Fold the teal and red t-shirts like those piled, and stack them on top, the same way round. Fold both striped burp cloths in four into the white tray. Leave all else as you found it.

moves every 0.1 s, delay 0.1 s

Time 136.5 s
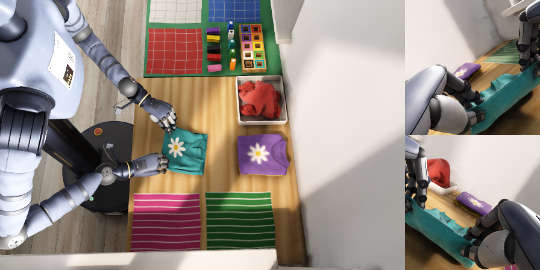C568 R470783341546584529584448514001t515536626i521554627m502552627r487548622l473549609e371733272 L474783371537584461422551536003t517464625i525446626m505446627r487452623l473451609e386754461

R512473497499498506500 L509473497502498505500
R513473497499498506500 L511473497502498504500
R514474496499498505500 L511474496502498504500
R514475496500498504500 L511475496502498504500e524500492
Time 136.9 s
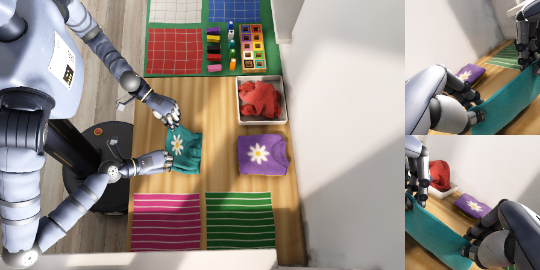C568 R475772340538588529588456517001t515536626i521554627m502552627r487548622l473549609e387724259 L478772370532588464418545535003t517464625i525446626m505446627r487452622l473451609e396754462

R513477497500498503500 L510476496502498503500e523500492
R512478497499497503500 L510477497501498503500
R513478497499497503500 L511478497501498503500
R514478496500498502500 L512478497501497502500
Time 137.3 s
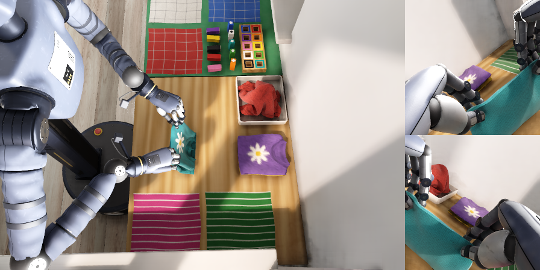C568 R481762338533590529589460521001t515536626i521554627m502551627r487548622l473549609e398716253 L483762369529590467414540533003t517464625i525446626m505446627r487452622l473451609e405754458

R515478496500498502500 L512479496501497502500
R515479497500497502500 L512479496501497502500e522498488
R516479497499497502500 L512479496501498502500e528494493
R517480496499497502500 L513480496500498502500e529492494
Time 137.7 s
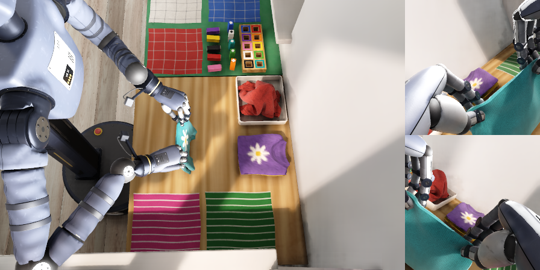C568 R487753337529591530590463525001t515536626i521554627m502551627r487547622l473549609e406709250 L488753367527591469412536530003t517464625i525446626m505446627r487452622l473451609e414754452

R517480496500497502500 L514480497500497502500e527492493
R517481496500497501500 L514481497500496501500e529490494
R517481496500497501500 L513481496501497501500e528488495
R514485496500497501500 L511485496501498501500e521491493
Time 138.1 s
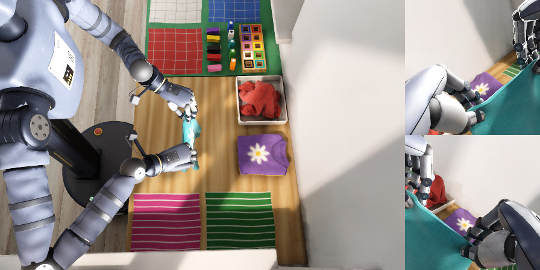C568 R494745335526592530589465529001t516536626i521554627m502551627r487547622l473549609e412703248 L494745366527592471410535526003t517464625i525446626m505446627r487452622l473451609e426750450

R508491498 L507491498e510496495
L502497500500499500500e502500499
hold
hold
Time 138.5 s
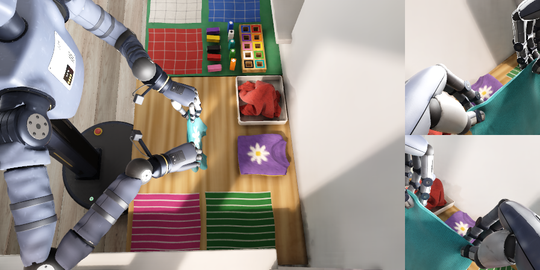C568 R497742335524592531589466531001t516536626i521554627m502551627r487547622l473549609e415701248 L496742365527592472409534525003t517464625i525446626m505446627r487452622l473451609e432748448

R500500500
hold
hold
hold
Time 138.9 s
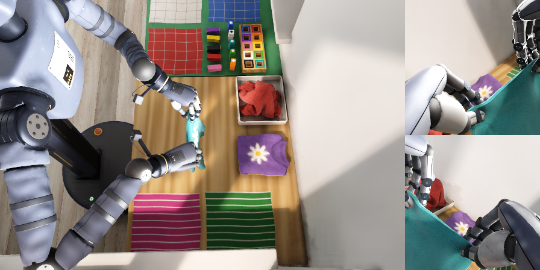C568 R497742335524592531589466531001t516536626i521554627m502551627r487547622l473549609e415701248 L496742365527592472409534525003t517464625i525446626m505446627r487452622l473451609e432748448

hold
hold
hold
hold
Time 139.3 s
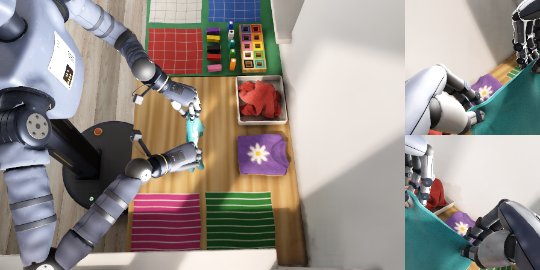C568 R497742335524592531589466531001t516536626i521554627m502551627r487547622l473549609e415701248 L496742365527592472409534525003t517464625i525446626m505446627r487452622l473451609e432748448

R500500500
hold
hold
hold
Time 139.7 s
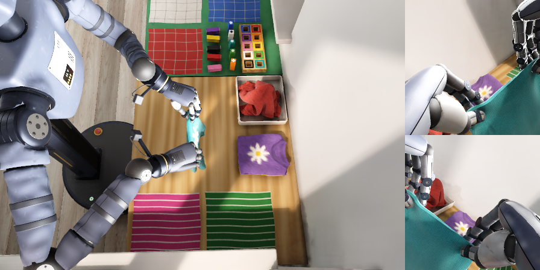C568 R497742335524592531589466531001t516536626i521554627m502551627r487547622l473549609e415701248 L496742365527592472409534525003t517464625i525446626m505446627r487452622l473451609e432748448

hold
hold
hold
hold
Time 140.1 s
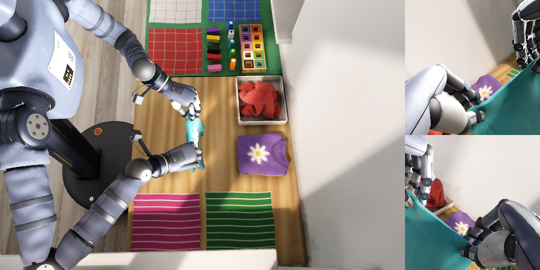C568 R497742335524592531589466531001t516536626i521554627m502551627r487547622l473549609e415701248 L496742365527592472409534525003t517464625i525446626m505446627r487452622l473451609e432748448

hold
hold
hold
hold
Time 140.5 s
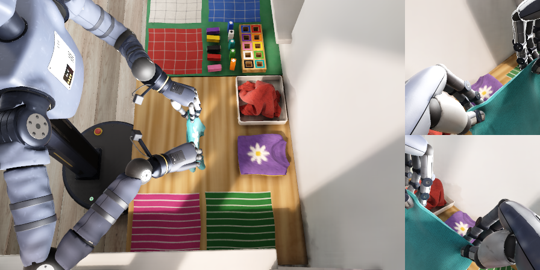C568 R497742335524592531589466531001t516536626i521554627m502551627r487547622l473549609e415701248 L496742365527592472409534525003t517464625i525446626m505446627r487452622l473451609e432748448

hold
hold
hold
hold
